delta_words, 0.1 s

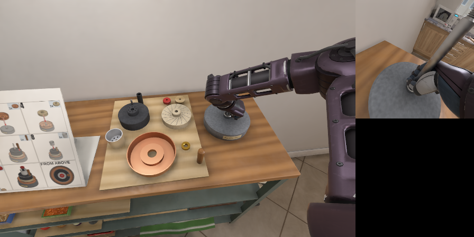R 193 467 441, -7 95 29, 100 5 8, 3, tips 27 40 98, 21 54 105, 4 58 104, -8 36 47, -18 35 43. Base. Camera 527, 0 75 66, 100 0 0

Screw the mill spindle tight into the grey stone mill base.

R left 2 down 1 near 3 tipaway 0 open 25t491477505i499512500m500511500r500500501l500499503 B500500500
